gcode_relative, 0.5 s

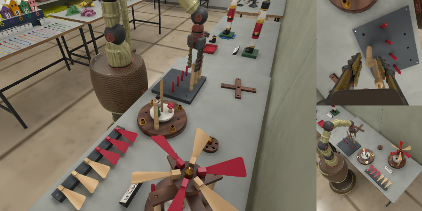R 513 96 173, -1 0 -100, -94 34 1, 44. Base. Camera 814 -846 726, -38 65 -66, 87 48 -3

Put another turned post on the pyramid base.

G91 G1 X0.3 Y0.4 Z-83.8
